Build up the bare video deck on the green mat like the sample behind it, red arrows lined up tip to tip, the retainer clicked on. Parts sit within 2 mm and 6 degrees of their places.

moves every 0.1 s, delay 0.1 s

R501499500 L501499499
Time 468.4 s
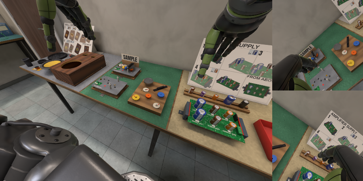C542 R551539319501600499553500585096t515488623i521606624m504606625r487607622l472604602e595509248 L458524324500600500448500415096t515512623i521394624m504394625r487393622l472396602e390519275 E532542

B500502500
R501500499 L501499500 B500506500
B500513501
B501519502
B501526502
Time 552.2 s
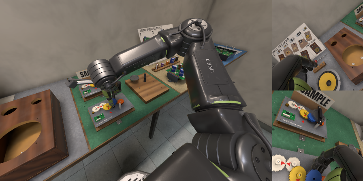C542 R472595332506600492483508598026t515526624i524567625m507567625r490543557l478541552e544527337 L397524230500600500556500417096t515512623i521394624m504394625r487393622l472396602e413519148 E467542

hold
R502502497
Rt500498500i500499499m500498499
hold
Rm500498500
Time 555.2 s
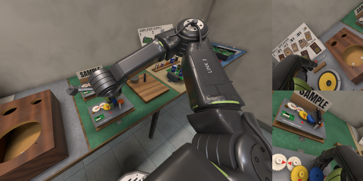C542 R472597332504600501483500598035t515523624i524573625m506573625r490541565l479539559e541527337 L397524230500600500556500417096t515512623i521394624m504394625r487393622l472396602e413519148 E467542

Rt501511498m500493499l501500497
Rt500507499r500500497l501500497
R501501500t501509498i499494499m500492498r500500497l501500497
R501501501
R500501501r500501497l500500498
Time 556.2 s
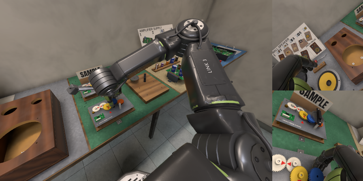C542 R472597333505600500482501598031t515526624i523571625m506572625r490542557l479540552e542527337 L397524230500600500556500417096t515512623i521394624m504394625r487393622l472396602e413519148 E467542

Rr500501499
R500499501t500509498i500495499m500494499l500501500
R500497502
R501494502
R501493501
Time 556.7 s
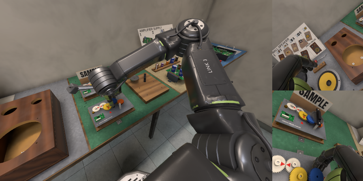C542 R472596333505600500483501598030t515525624i524570625m506572625r490542556l478541551e542527337 L397524230500600500556500417096t515512623i521394624m504394625r487393622l472396602e413519148 E467542

R500493499
R500495497
R501497496
R501498496
hold
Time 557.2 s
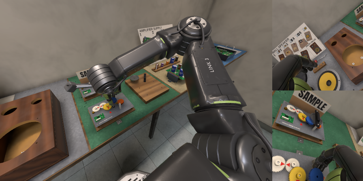C542 R472594331505600500483501598030t515525624i524570625m506572625r490542556l478542551e542526337 L397524230500600500556500417096t515512623i521394624m504394625r487393622l472396602e413519148 E467542

hold
R501500500
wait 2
R500500499502500498500
R500501498503500497500
R500501498502500498500
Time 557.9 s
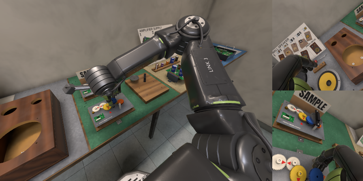C542 R472594331507600503482499598030t515525624i524570625m506572625r490542556l478542551e540525336 L397524230500600500556500417096t515512623i521394624m504394625r487393622l472396602e413519148 E467542

hold
R501501501t502510498i499497499m500493498r499501499
R501502501
R501502501
R501502501
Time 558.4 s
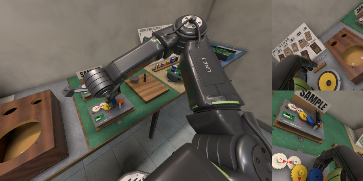C542 R472595330508600503482498598030t516525624i523571625m506571625r489543556l478542551e539525336 L397524230500600500556500417096t515512623i521394624m504394625r487393622l472396602e413519148 E467542

R501503501
hold
R500501500t499510498i500496500m500494498
hold
hold
